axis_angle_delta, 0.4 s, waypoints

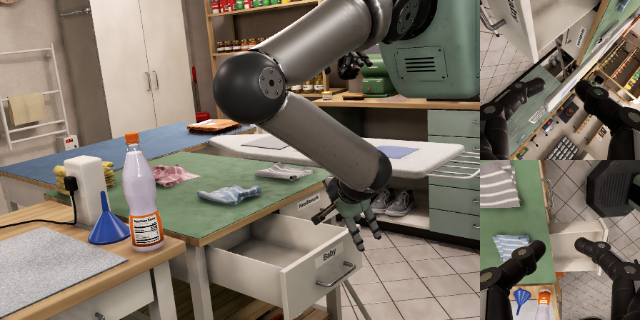R 480 -236 1215, 1 10 -99, -100 1 -1, 30, tips 0 -24 145, 23 103 129, 0 23 147, -23 102 129. L 233 157 950, 61 -62 -50, 64 1 77, 31, tips 0 25 145, 23 -103 129, 0 -23 147, -23 -102 129. Base. Camera -382 1098 1347, 68 -70 -24, -73 -67 -10

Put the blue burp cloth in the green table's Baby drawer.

right position: 0.0 0.0 0.1; rotation: 0.27 -0.95 0.14 0.1; gripper: 3.0; thumb: 0.0 -0.1 0.0; index: 0.0 -0.1 0.0; middle: 0.0 0.1 0.0; ring: 0.0 0.0 0.0
left position: 15.5 -0.3 -0.6; rotation: 0.74 0.68 0.00 22.4; thumb: 0.0 0.0 0.0; middle: 0.0 0.0 0.0; ring: 0.0 0.0 0.0
base: 0.0 0.0 0.0
